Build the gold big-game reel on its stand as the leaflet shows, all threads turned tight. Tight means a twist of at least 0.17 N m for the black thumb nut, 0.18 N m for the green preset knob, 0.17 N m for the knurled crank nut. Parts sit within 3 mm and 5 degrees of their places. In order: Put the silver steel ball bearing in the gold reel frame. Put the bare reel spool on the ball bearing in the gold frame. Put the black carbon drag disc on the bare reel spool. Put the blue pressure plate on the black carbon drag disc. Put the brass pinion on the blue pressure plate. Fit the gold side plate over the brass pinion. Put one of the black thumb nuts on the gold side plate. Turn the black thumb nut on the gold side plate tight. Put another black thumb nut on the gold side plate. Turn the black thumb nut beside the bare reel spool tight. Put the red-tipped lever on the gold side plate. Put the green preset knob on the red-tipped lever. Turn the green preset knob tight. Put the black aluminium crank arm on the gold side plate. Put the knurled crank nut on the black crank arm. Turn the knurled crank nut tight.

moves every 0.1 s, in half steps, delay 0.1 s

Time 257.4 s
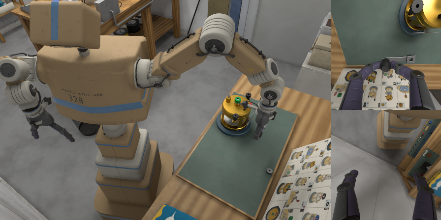C548 R378680386500600500599500484126t500426646i500574647e326598400 L576701396501600499555500584019t500518645i500482646e528595405

L476478539e476528413
L464476544e481554389
L443466569500502502500e486558409
L423458594e492540448
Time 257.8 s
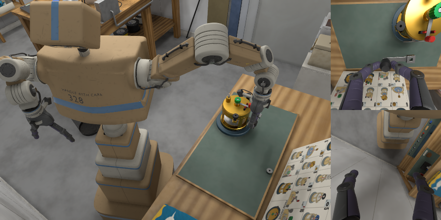C548 R378680385500600500599500484126t500426646i500574647e326598400 L572696405501600500555499583019t500518645i500482646e522598392

L417460606e497512484
L417466606e504494508
L423476594
L436488575
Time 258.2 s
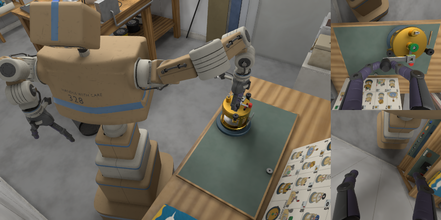C548 R378680386500600500599500484126t500426646i500574647e326598401 L556688425501600499556500583019t500518645i500482646e521602386

L457500552
L477508531
L489510516t500480491i500530485
L494508506t500486494i500522491
